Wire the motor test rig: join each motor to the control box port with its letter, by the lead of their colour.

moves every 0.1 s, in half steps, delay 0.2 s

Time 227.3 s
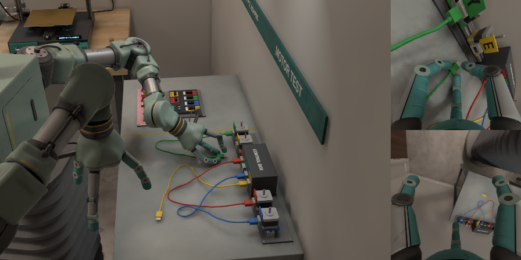C533 R454655429500600500514500599142t500418647i571541647m429541647e419621374 L517725557577564501564423502023t500521646i518493645m482493645e449666620

Li501493502m499494503
Li502492502m498493503
Lm497492503
Li502491503m497491503
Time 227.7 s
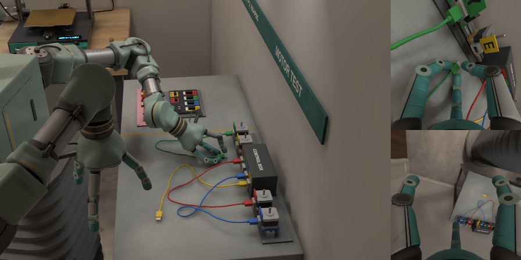C533 R454655429500600500514500599142t500418647i571541647m429541647e419621374 L517725557577564501564423502022t500521646i517494645m483494645e449666619

Li502490503m496490503
Li502489503m496490503
Lm496490503
Li503489502m495489503
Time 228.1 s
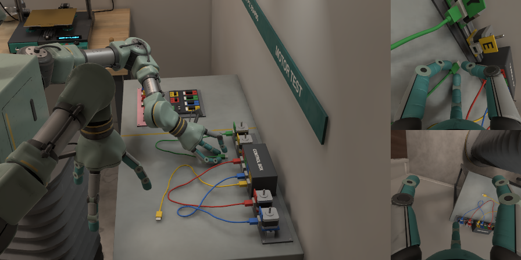C533 R454655429500600500514500599142t500418647i571541647m429541647e419621374 L517725557577564501564423501022t500521646i517493646m484493646e449666619

L498504501i503489502
L499496503i503488502m495489503
L501496502m494489503
Li504490502
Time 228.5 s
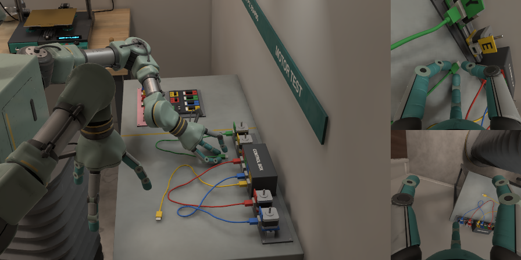C533 R454655429500600500514500599142t500418647i571541647m429541647e419621374 L517725557577564501564423501023t500521646i517491646m484491646e449666619

L498510501
L496518501i504493502
L496520501i504494502m494494502
Lm493494502
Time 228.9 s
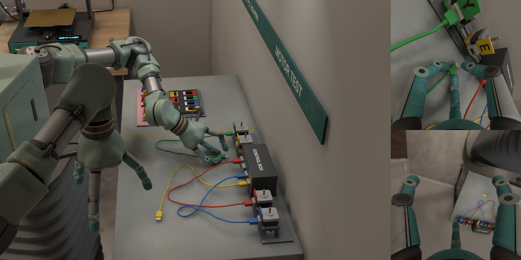C533 R455655429500600500514500599142t500418647i571541647m429541647e419621374 L518724557577564501564423502026t500521646i517487646m483487647e449665620

Li505494503m493494503
Lm493493503
hold
Lm493492503
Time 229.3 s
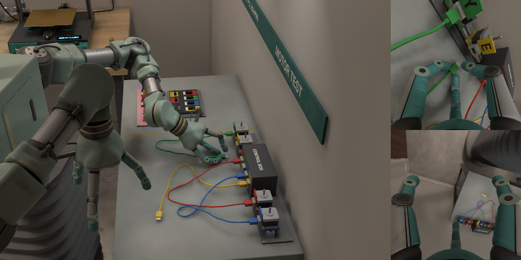C533 R454655429500600500514500599142t500418647i571541647m429541647e419621374 L518724557577564502564423502024t500521646i517490646m483490646e449666619

Lt500496501i499499502m501499502
Lt500496500i497501501m503501501
Lt500495500i496501501m503501501
Lt500494500i495500501m504500501
Li500497501m500497501
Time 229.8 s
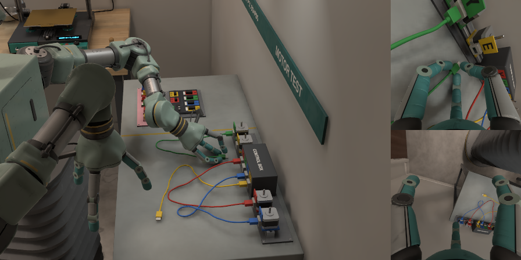C533 R454655429500600500514500599142t500418647i571541647m429541647e419621374 L518725557577564501564423502018t500517647i515494646m485494646e449666619

Lt500495500i500496500
Lt500495500
Lt500495500
Lt500495500
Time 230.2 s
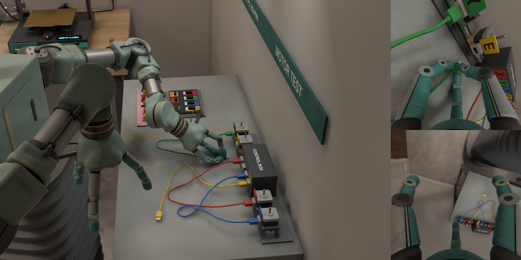C533 R455655429500600500514500599142t500418647i571541647m429541647e419621374 L518725557577564501564423502012t500511647i515496646m485496646e449666619

Lt500499499i498497500m502497500
Lt500497497i494499498m507500498
Lt500494496i490502496m511502496
Lt500493496i488502495m512502495
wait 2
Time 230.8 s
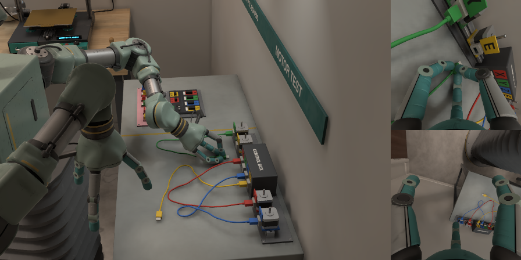C533 R455655429500600500514500599142t500418647i571541647m429541647e419621374 L518726557577564501564423502007t500506645i514497645m486497645e449666619

L494496502t500494497i487502495m513502494
L494486500i486503494m514503494
L491466497500498500500m514503493
L488444489i486504493
L485422469500496500500m515504493
L485412448500494500500i485504492m515504492
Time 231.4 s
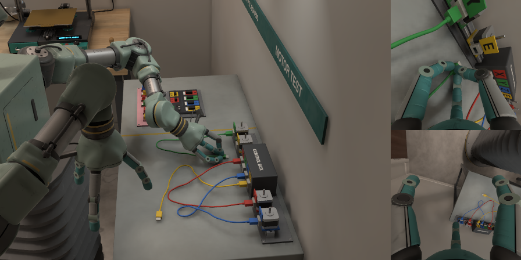C533 R455655429500600500514500599142t500418647i571541647m429541647e419621374 L518724557576565502565424502005t500504644i513496645m487496646e449666619

L489422417500492500500
L498444398502492499500t500497498e579486408
L513480388502490499500
L525510392502490499500
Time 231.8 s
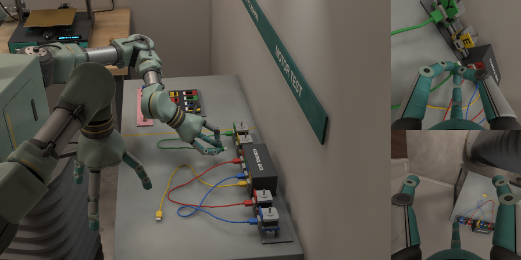C533 R454655430500600500514500599142t500418647i571541647m429541647e419621374 L516712551576564504564424504005t500504644i513496645m487496646e454662616

L534532417500492500500
L534538444500494500500t500497499
L527532474i485503492m516503492
L518520490
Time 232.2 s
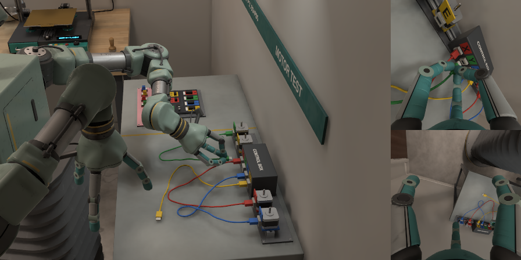C533 R455655429500600500514500599142t500418647i571541647m429541647e419621374 L519712534576564508564424506005t500504644i513496645m487496645e465663598

L508510499
L504504501t500498499
hold
hold
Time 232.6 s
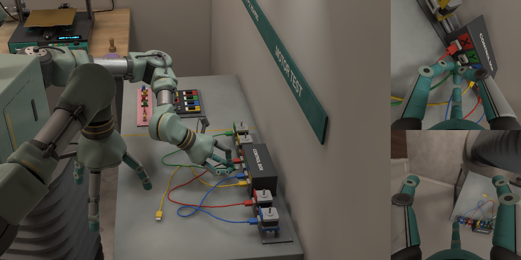C533 R455655429500600500514500599142t500418647i571541647m429541647e419621374 L523716530576564509564423507005t500504644i514496645m487496645e467666593

L498498501i484503492
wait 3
Lt500499499
hold
L497498503i484502492
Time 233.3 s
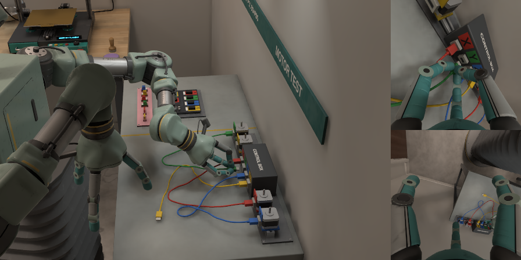C533 R455655429500600500514500599142t500418647i571541647m429541647e419621374 L523717530576564509564423507005t500504644i513496645m487496645e467666593

hold
hold
hold
Lm517503492
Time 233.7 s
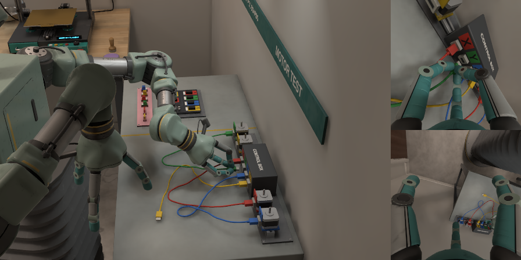C533 R455655429500600500514500599142t500418647i571541647m429541647e419621374 L523717530576564509564423507005t500504644i513496645m487496645e467666594

hold
L500496500499500498500m517503491
L506496500499500492500i483502492
L511498501501500489500
L513498500
L513498502t500494497i487504494m513504494
L511496501
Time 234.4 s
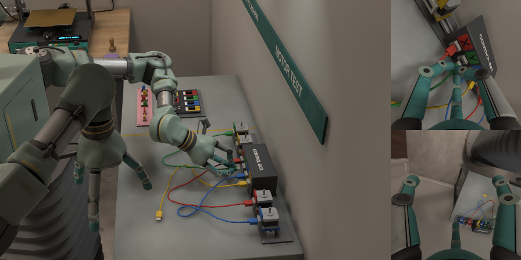C533 R455655429500600500514500599142t500418647i571541647m429541647e419621374 L524717531578562509562422507005t500504644i513495645m487496645e467667593

L509496501
Lm514505493
hold
hold
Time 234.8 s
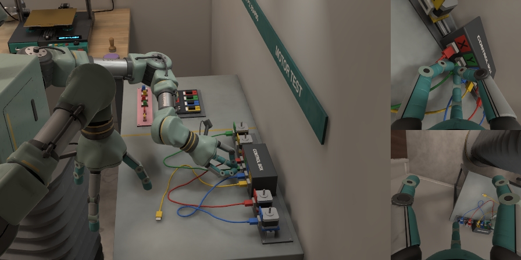C533 R455655429500600500514500599142t500418647i571541647m429541647e419621374 L526717530579561509560421507005t500503644i513495645m487496646e467667593

L505498503t500493496i484506491m516506491
L508498504t500491495i481508489m519508489
L509498503t500491494m520508488
L509498503i480509488
L509502503m520509488
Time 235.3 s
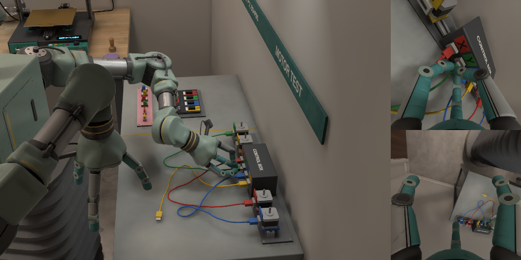C533 R455655429500600500514500599142t500418647i571541647m429541647e419621374 L527717530579561509560421507004t500502643i513495645m487495646e467667593

L508504504t500492495
L508504504
hold
L508498504
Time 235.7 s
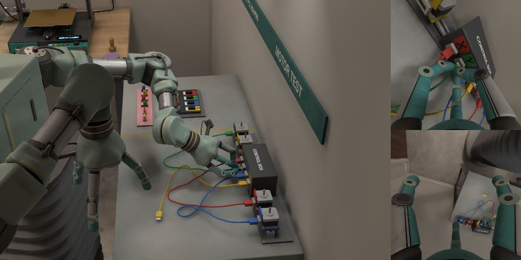C533 R454655429500600500514500599142t500418647i571541647m429541647e419621374 L527717530579561509560421507003t500501642i513495645m487495645e467667593

L508494504
hold
hold
L506500504
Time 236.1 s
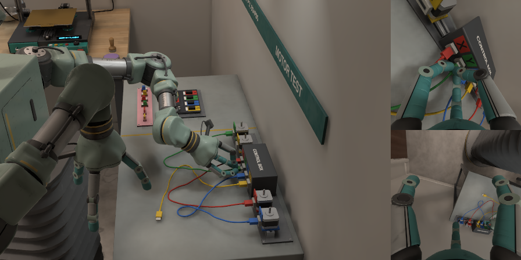C533 R454655429500600500514500599142t500418647i571541647m429541647e419621374 L527717530579561509560421507003t500501642i513495645m487495645e467667593

L505504503
hold
hold
L508498504
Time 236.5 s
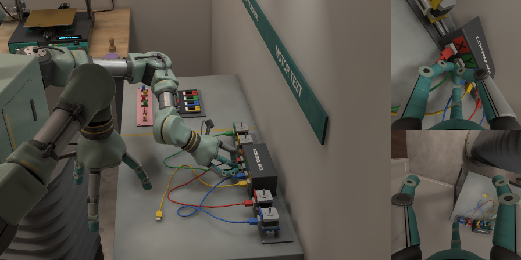C533 R454655429500600500514500599142t500418647i571541647m429541647e419621374 L527717530579561509561421507003t500501642i513495645m487495645e467667593

L508494504
hold
hold
hold
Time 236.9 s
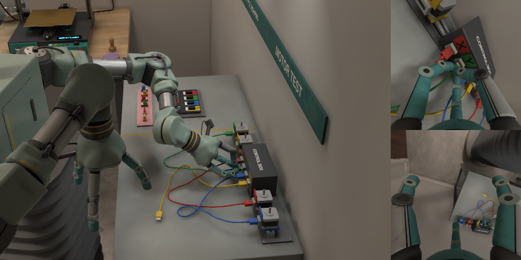C533 R454655429500600500514500599142t500418647i571541647m429541647e419621374 L527717530579561509561421507003t500501642i513495645m487495645e467667593

L508498504
hold
L506500504
hold
hold
